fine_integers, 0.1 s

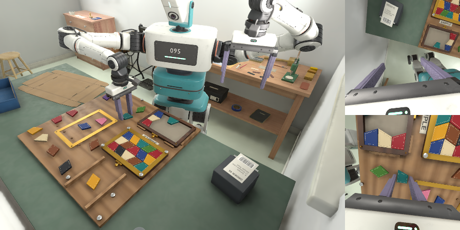R 366 -172 30, 0 -1 -100, 92 -40 0, 44. L 330 300 261, 0 0 -100, 0 -100 0, 128. Base. Camera 1022 230 602, -76 -21 -61, -28 96 2
36598,-17229,2953,26245,17210,-94,4420,32967,29975,26077,31405,25,-2,12800,0,0,0

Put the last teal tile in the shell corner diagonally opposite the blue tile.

36597,-17231,2753,26257,17200,-74,4420,32961,29961,26082,31406,23,-1,12800,0,-3,1
